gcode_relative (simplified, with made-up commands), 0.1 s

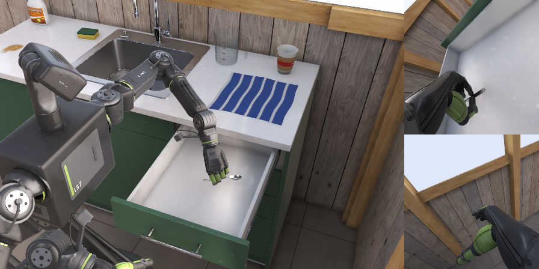R 471 -269 1098, 58 62 -54, 76 -65 6, 96, tips 15 -12 123, 21 106 124, 4 106 125, -13 107 122, -28 104 102. L 380 317 800, 18 11 -98, -50 86 1, 0, tips 18 -36 106, 19 -53 108, 7 -44 67, -10 -42 59, -21 -40 54. Camera 708 -634 1832, -29 72 -63, 93 38 1

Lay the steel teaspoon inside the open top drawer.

T2 G91 G1 X0.0 Y-0.3 Z-7.3
